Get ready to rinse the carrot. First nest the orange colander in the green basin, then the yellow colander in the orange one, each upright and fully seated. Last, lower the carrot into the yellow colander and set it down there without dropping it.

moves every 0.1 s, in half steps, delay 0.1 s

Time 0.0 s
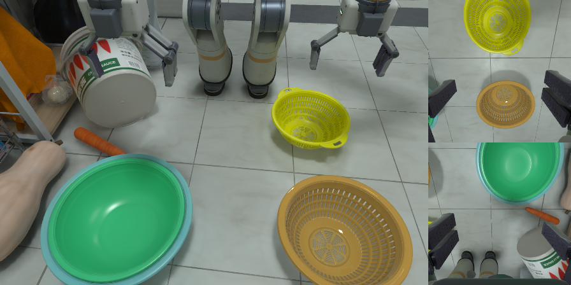C550 R463576352500600500401500513120e421485393 L567592376500600500599500487120e619492388

hold
R500508500e513490494 L500506500
R502522500e532476488 L500522500e485500484
R502540500502500500500e550474483 L500540500e471500473
R498550500e557484480 L500550500e468508467
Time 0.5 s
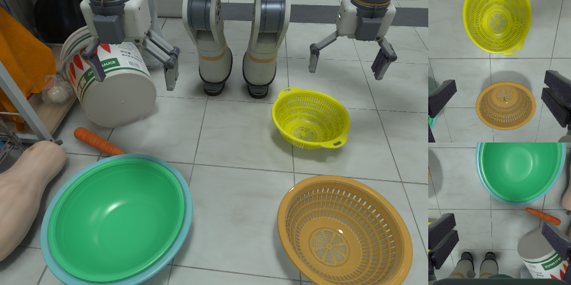C550 R464579352500600500401500513120e424483392 L567595376500600500599500487120e618493386

R498550498e560490482 L500550500e464512470
R500538498e549496488 L500540500e469510473
R500532500498500500500e529506493 L500534498e470506477
R500528502e511516496 L500530500e461498476
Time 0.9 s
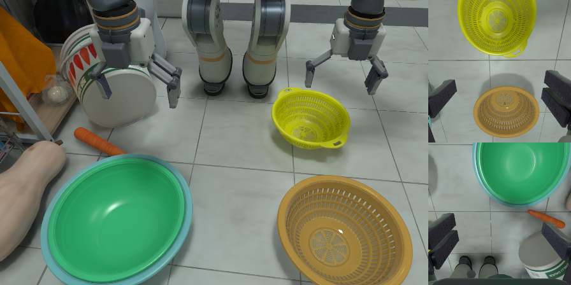C550 R463589352500600500401500513120e435481388 L567605376500600500599500487120e611495380

R500520500e502516498 L500520500e449484476
Le461478484
hold
hold
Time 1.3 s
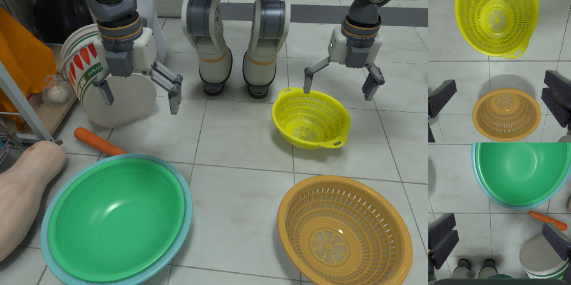C550 R463592352500600500401500513120e436484388 L567608376500600500599500487120e603493376

hold
R496500503 L500504500500502498460
R475496508e468502512 L492516491495514493460
R449494513e435510523 L485530482490526488460
R424490519e405520539 L478536479485532484500
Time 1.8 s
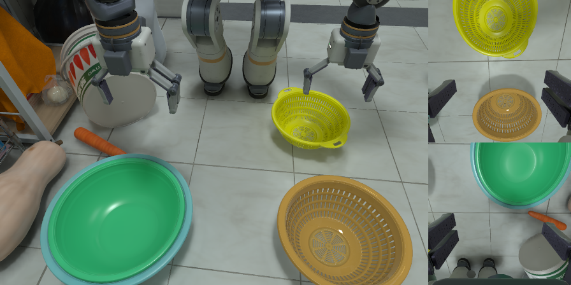C550 R461592353500600500401500513120e434484389 L566609376502600499599498484120e600494374

R413488523e395524553 L478534479483534485460
R411488524e402528558 L480532479483534485468
R419490522e419528557 L482532479485532484500
R430492518e436530550 L484530480485532484500
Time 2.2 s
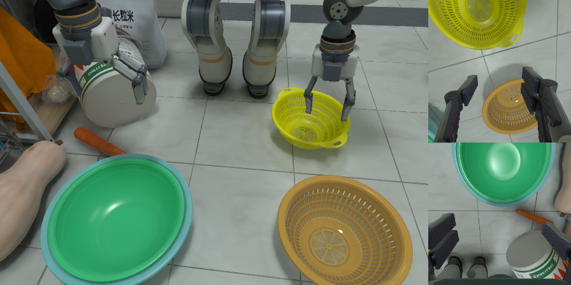C550 R445589357501600500401501513120e414488399 L562616371512598487591484462059e589502367

R444494514e452526541 L486530480485534482500
R467496508e475514523 L486528480485534482500
Re493502507 L487528482485532484500
R498500500 L489528482485532484500
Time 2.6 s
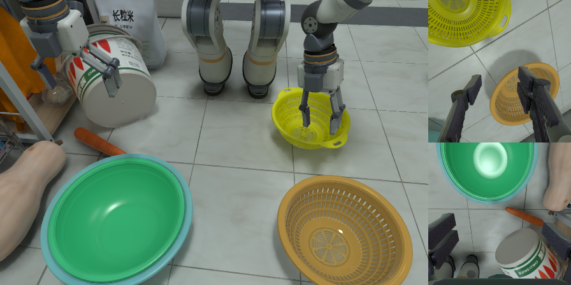C550 R433588360501600500401501513120e403493408 L559623367519594473577469444055e576510363

L488530480485534484500
L488530478485534484500
L490530477485534484500
L492530477485532482500
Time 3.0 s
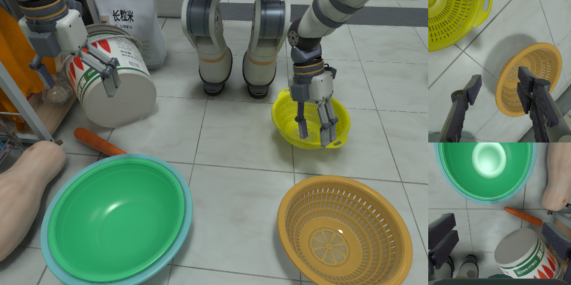C550 R433588360500600500401500513120e403493408 L556629363521589459558455432055e566518363

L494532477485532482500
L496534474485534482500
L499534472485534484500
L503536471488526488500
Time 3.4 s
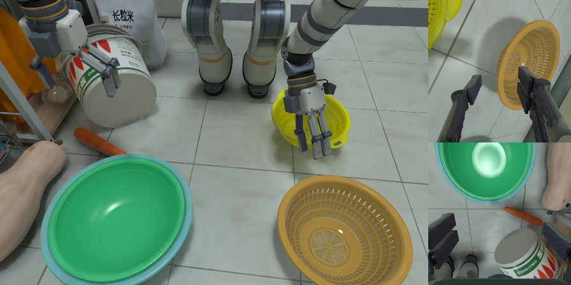C550 R433588360500600500401500513120e403493408 L555636358520581445534441427055e557528364

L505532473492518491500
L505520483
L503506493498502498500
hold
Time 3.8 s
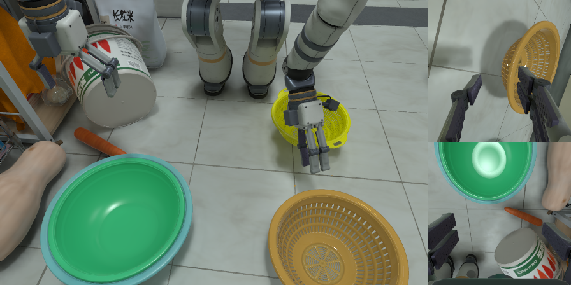C550 R433588360500600500401500513120e403493408 L556642352517576437520435427055e554535366

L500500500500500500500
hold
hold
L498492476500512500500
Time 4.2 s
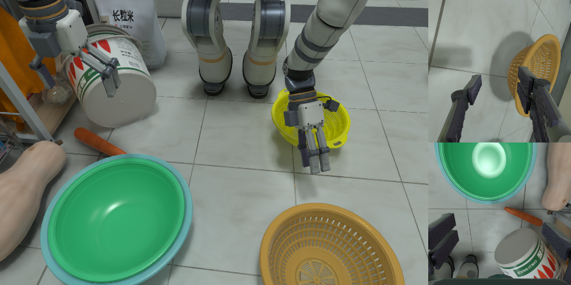C550 R433588360500600500401500513120e403493408 L556642352517576437519435427055e554535366

L495484450500524500500
L495484434500530500500e520468488
L494492432500532500500
L498506441500524500500
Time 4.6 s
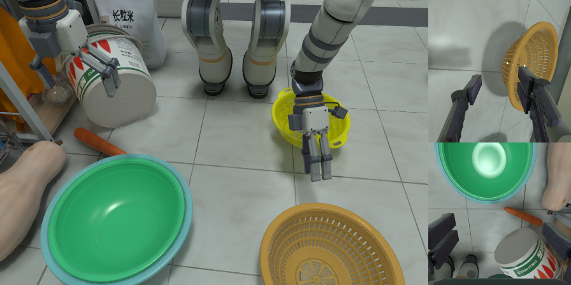C550 R433588360500600500401500513120e403493408 L555640344509576435510435425055e555531365

L499514458500514502500
L500512478500506502500
hold
hold
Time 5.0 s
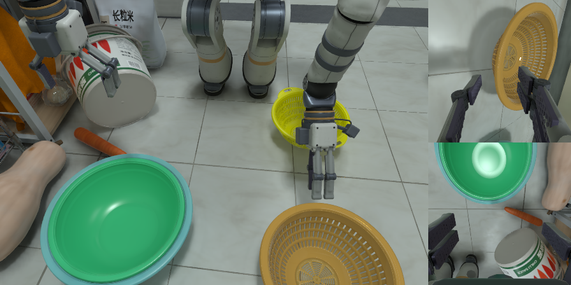C550 R433588360500600500401500513120e403493408 L555642335500576435501435424055e558531365

hold
L498518486
L497536472
L498544466
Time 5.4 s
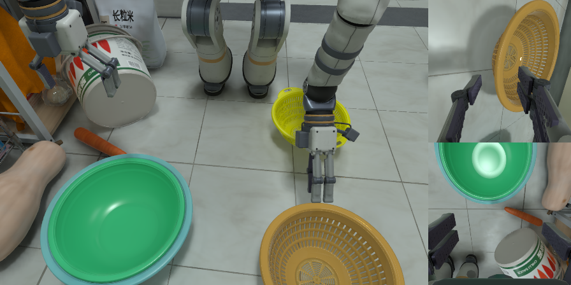C550 R433588360500600500401500513120e403493408 L554644333500576435501435424055e558532365

L500540465
L499534470
L500526478
L500514488
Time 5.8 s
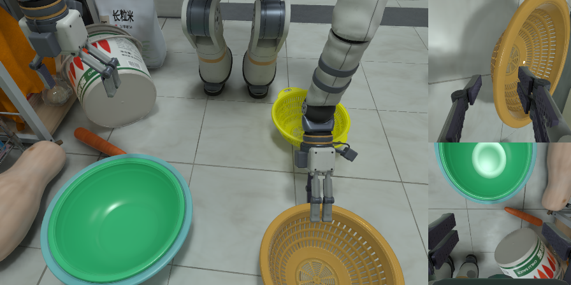C550 R433588360500600500401500513120e403493408 L554652326500576435501435424055e558540367

hold
hold
L500500500500500500460
L500502500500500500460
L500502500500500500460
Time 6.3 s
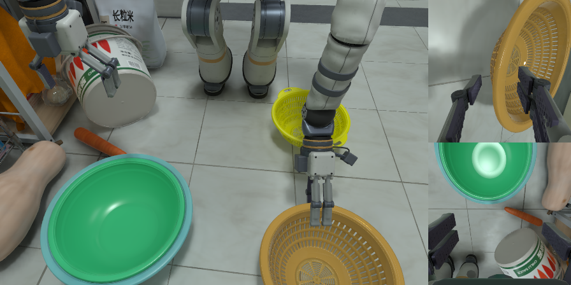C550 R433588360500600500401500513120e403493408 L554653325500576435501435424055e558542368

L500500500
L500498500500500500460
L500500500500500500481
hold
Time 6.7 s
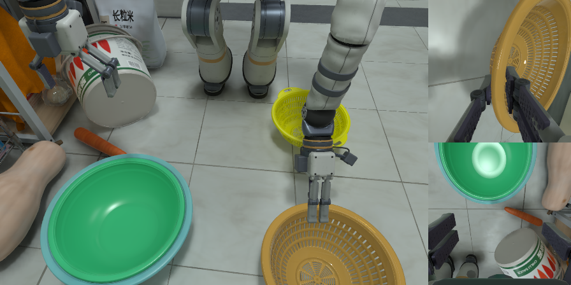C550 R433588360500600500401500513120e403493408 L554653325500576435500435424018e558542368

hold
L500500500500500500500
hold
hold
L500472500500502500500
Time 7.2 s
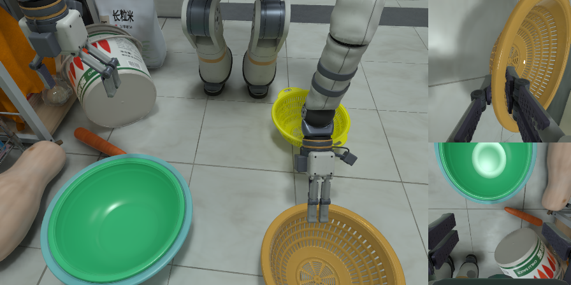C550 R433588360500600500401500513120e403493408 L554653325500575434500434425017e558543368

L494442503500506500500
L477418508500514500500e500416478
L454410514500522500500e491412483
L428416521500528500500e474418492
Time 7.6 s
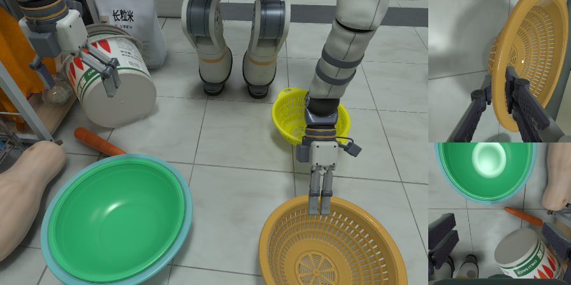C550 R433588360500600500401500513120e403493408 L552644326497576435496435424016e558532365

L411432524500532500500e458434501
L397446526498536500500e454450506
L391454527498540500500
L391460525498542500500
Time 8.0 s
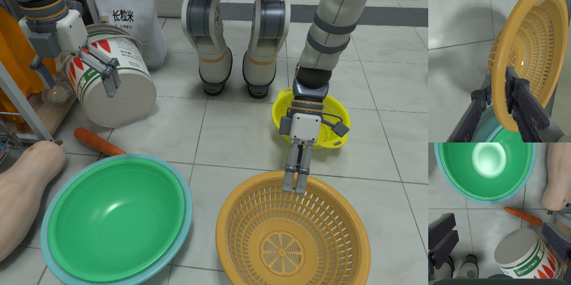C550 R433588360500600500401500513120e403493408 L536629331483576437480435427016e551518365

L390466521500542500500e468470512
L387474518500542500500e483480507
L385478516498540500500e492490503
L385486516498540502500e487502504
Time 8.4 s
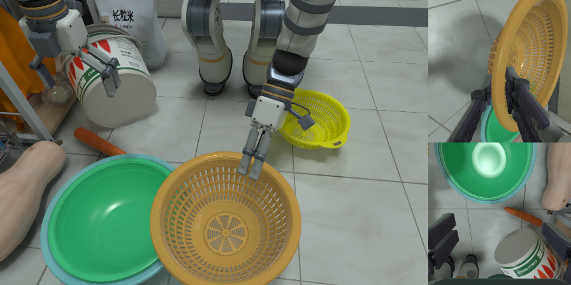C550 R433588360500600500401500513120e403492408 L513622336467577445459436435016e544511367

L383492514498540502500e485514505
L382500512498536502500e485526505
L384504512498532502500e481532507
L397506512498528502500e473536511
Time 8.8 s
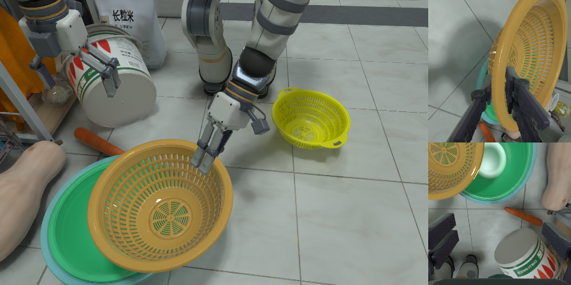C550 R433588360500600500401500513120e403493408 L489621339453577456443436449016e540513368

L407506512498524502500e475540510
L422506509498516502500e476534512
L441504508498508502500e476524514
L467502506498504502500
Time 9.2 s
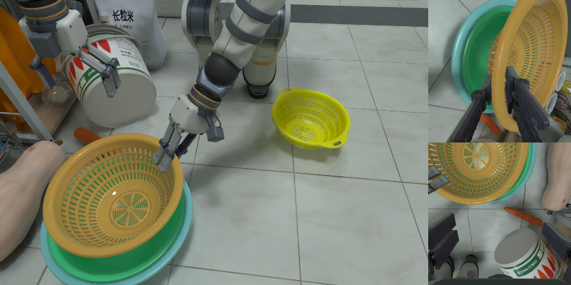C550 R433588360500600500401500513120e403493408 L470623341447577465435436459016e534520371

L488500502
hold
hold
L493526495
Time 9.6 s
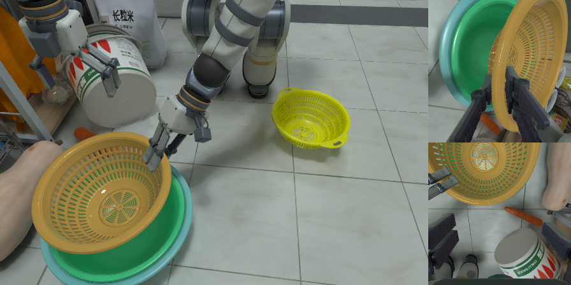C550 R433588360500600500401500513120e403493408 L466623342445577466434436461016e532522372

L488552492e503566508
L489570494498498502500
L495572495
L496572499498498502500
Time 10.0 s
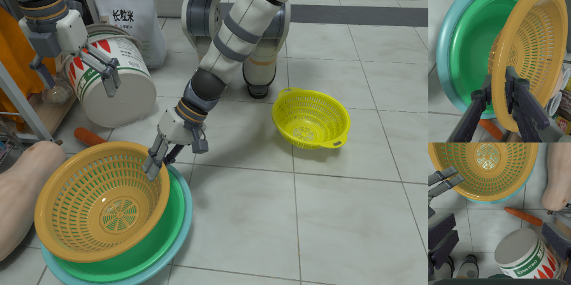C550 R433588360500600500401500513120e403493408 L464632341445577466435436460016e532532374

L498566498
L500552498
L502538500500498500512
L502520500
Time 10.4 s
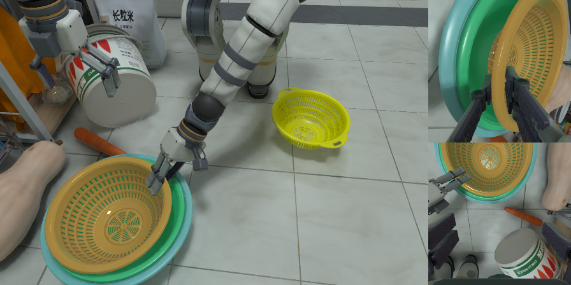C550 R433588360500600500401500513120e403493408 L463645340445576466435435460016e532548381

hold
L500500502498500500500
hold
L500502502
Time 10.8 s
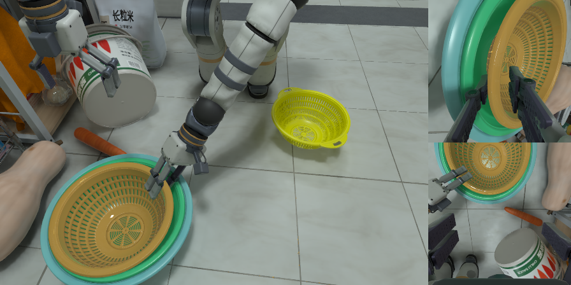C550 R433588360500600500401500513120e403493408 L463647340446576465435435460028e532551383

L500502500
hold
hold
L514484508
L530462519500500500527
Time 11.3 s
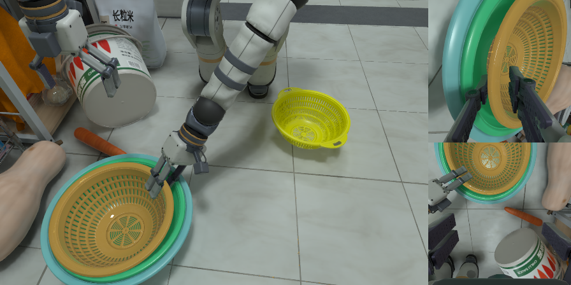C550 R433588360500600500401500513120e403493408 L464647340446576465435435460029e531551383

L548442528500502500500
L561438534500504500500e555416442
L580452539502508502500
L593472543502510502500
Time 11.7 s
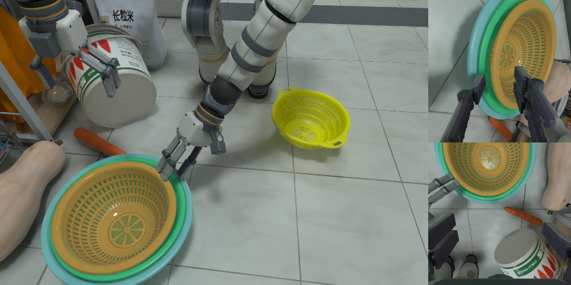C550 R433588360500600500401500513120e403493408 L475636347445576465435435461054e538536372

L601488545502512502500
L604496547502512502500
L606500547502512502500e599496485
L605502545500512500500e600500493
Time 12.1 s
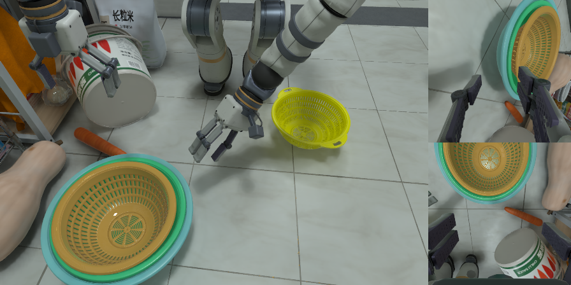C550 R433588360500600500401500513120e403493408 L495633356442576470432435466055e556530365

L605502545500512500500e602502501
L605502545502512502500e605502508
L605504545502514502500e602502515
L605504545500514500500e599500521
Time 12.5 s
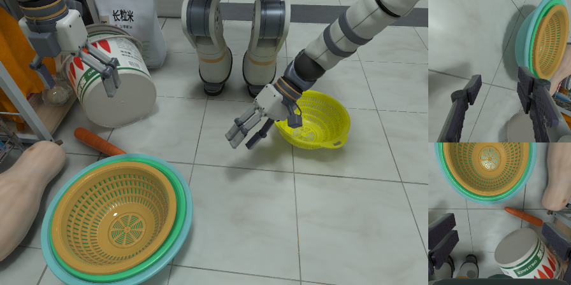C550 R433588360500600500401500513120e403493408 L517633365439576475430434471055e577530364

L607504546500514500500e605498531
L607502546502514500500
L609502546502514502500
L607502546502514502500
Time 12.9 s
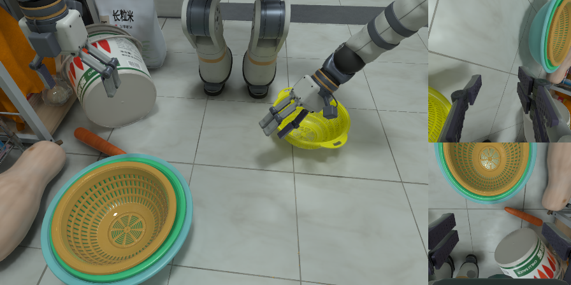C550 R433588360500600500401500513120e403493408 L538634374437576481428434479055e597529370

L607504544500512500500
L609504544500512500500
L607504544500512500500
L607504546502514500500
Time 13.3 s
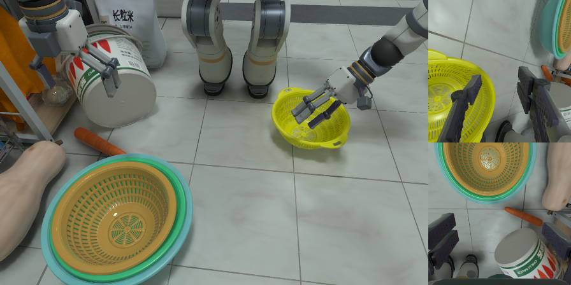C550 R433588360500600500401500513120e403493408 L560634383435575486427434485055e614527380

L607502546502514500500
L607504546502512500500
L609504546502512500500
L607506546500512500500
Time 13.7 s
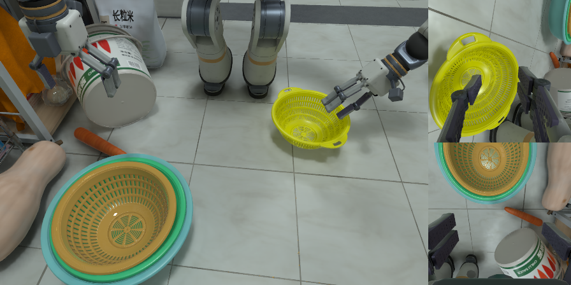C550 R433588360500600500401500513120e403493408 L582634393434575493426434491055e619525384

L604510547500512500500
L598518548500510500500
L574532542502508500500
L549546536502508498500
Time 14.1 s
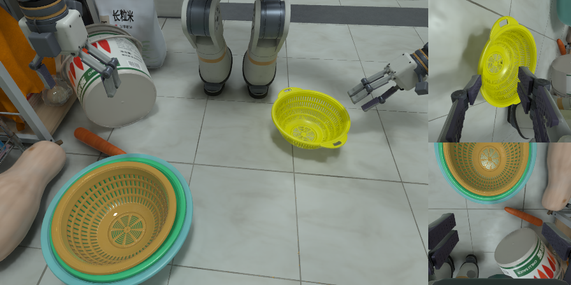C550 R433588360500600500401500513120e403493408 L602637402433574498426433497055e622529388

L512548522500506498500
L488542510
L484524503
hold
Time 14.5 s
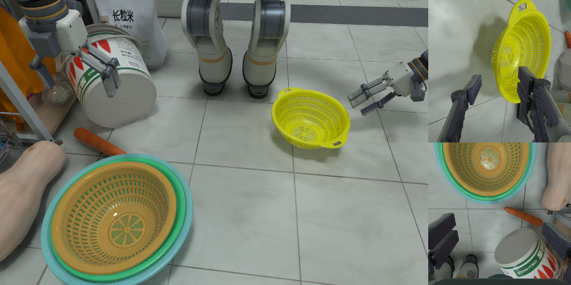C550 R433588360500600500401500513120e403493408 L604646406433574500426433499055e621540392

hold
hold
L490516500
L477530498502502500500e488524500
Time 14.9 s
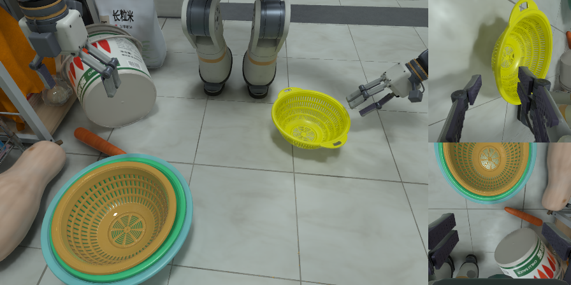C550 R433588360500600500401500513120e403493408 L603646406434575500425434499055e621540391

L471538497504502499500e484530499
L471536499
L476528500
L480520499
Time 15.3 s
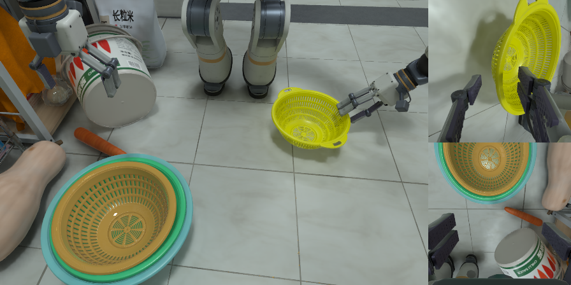C550 R433588360500600500401500513120e403493408 L598654406434575502425434498055e618546391

L490512500
hold
hold
L500500500500500500460
L500500500500500500460
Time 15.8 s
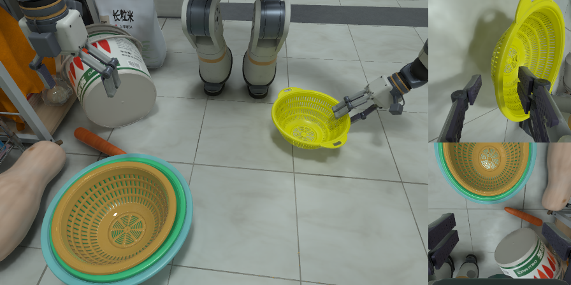C550 R433588360500600500401500513120e403493408 L596656406434575502425434499055e616549391

L500500500500500500460
L500500500500500500460
L500500500500500500466
hold
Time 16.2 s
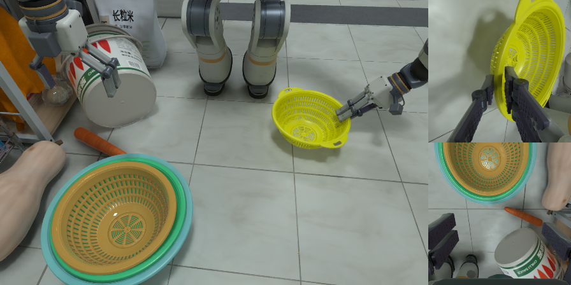C550 R433588360500600500401500513120e403493408 L596656406434575502425434499015e616549391

hold
hold
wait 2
L498472498
L493442497500498500500
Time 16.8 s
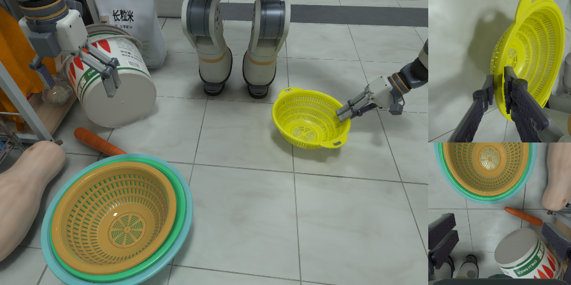C550 R433588360500600500401500513120e403493408 L596656406434575502425434498013e616549391

L471422487500494500500
L447420475500492502500
L424430462501490504500
L411442457501490504500
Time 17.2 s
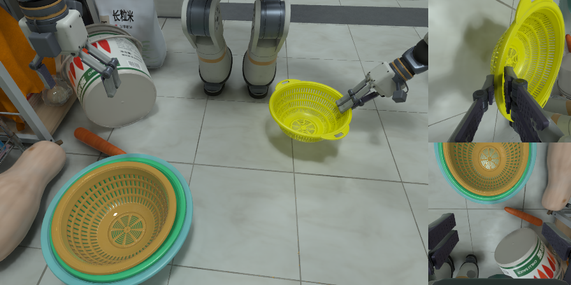C550 R433588360500600500401500513120e403493408 L590642403436576499424436496012e620533388

L404456452501488504500
L400466450498488502500e499472494
L400472448498488502500e502490502
L400474448498488502500
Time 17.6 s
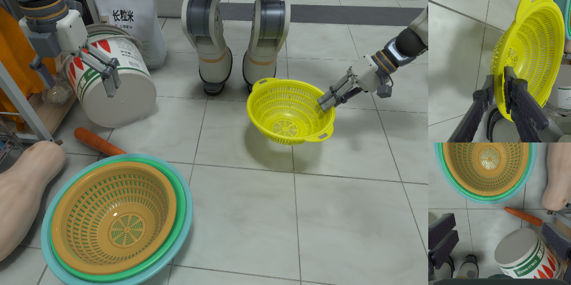C550 R433588360500600500401500513120e403493408 L571633394436576494424435490012e619523385

L398474449498486502500
L398474453499486504500
L398474453498488502500
L396474451498488502500
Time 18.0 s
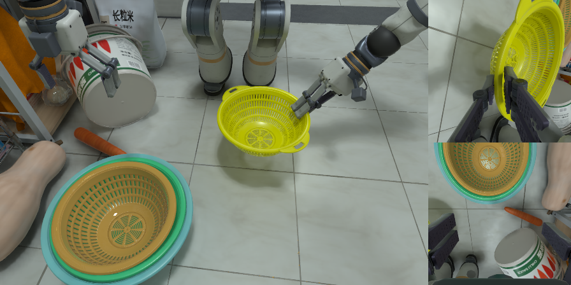C550 R433588360500600500401500513120e403493408 L551628383436576488426435483012e616524381

L398476453500486500500
L398478451500486500500
L398480453498488500500
L398482451498488500500
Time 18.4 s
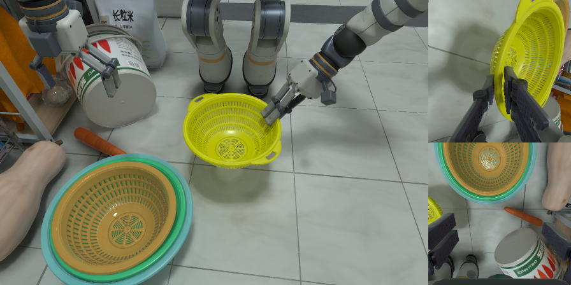C550 R433588360500600500401500513120e403493408 L530623373438576482428436475012e595521368

L398484449498486500500e403488478
L398488449498486502500
L398492449498488502500
L400496450498488500500
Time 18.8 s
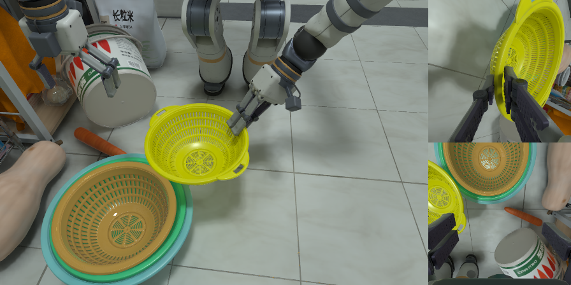C550 R433588360500600500401500513120e403493408 L509621363441577475430436469012e574518363

L400498448498488500500
L397500447498488500500e411508511
L402504448498490500500
L402506448498490502500
